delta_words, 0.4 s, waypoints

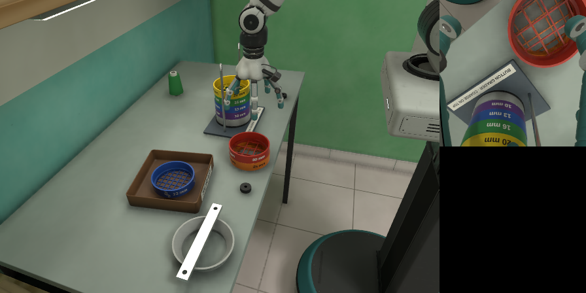R 75 497 864, 0 100 1, -94 0 34, 156, tips 0 -86 147, 82 -27 147, 50 69 147, -51 70 147, -82 -26 147. Camera 671, -4 61 79, 100 6 0

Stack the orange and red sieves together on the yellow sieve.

R left 19 down 86 near 73 tipaway 0 close 1t500501500i500500500m500500500r500499500l501500500
